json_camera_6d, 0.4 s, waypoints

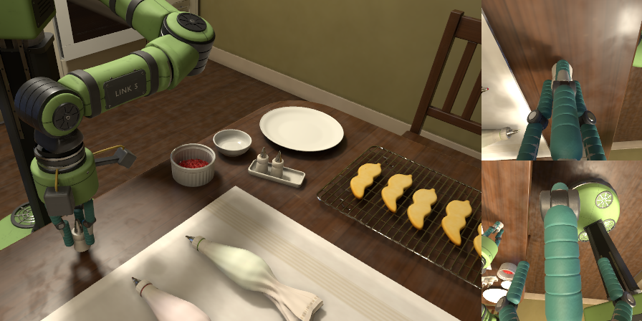R -506 -92 506, -6 80 59, -100 0 -10, 102. L -255 116 680, -6 80 59, -93 -26 26, 22. Camera 551, 6 -81 -59
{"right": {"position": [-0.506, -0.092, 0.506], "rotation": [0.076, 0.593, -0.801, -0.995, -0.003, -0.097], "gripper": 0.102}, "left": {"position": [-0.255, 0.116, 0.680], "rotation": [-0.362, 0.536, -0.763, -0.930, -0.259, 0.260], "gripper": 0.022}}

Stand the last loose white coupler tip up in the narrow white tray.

{"right": {"position": [-0.506, -0.092, 0.507], "rotation": [0.076, 0.593, -0.801, -0.995, -0.003, -0.097], "gripper": 0.102}, "left": {"position": [-0.195, 0.044, 0.668], "rotation": [-0.360, 0.535, -0.765, -0.931, -0.257, 0.259], "gripper": 0.019}}
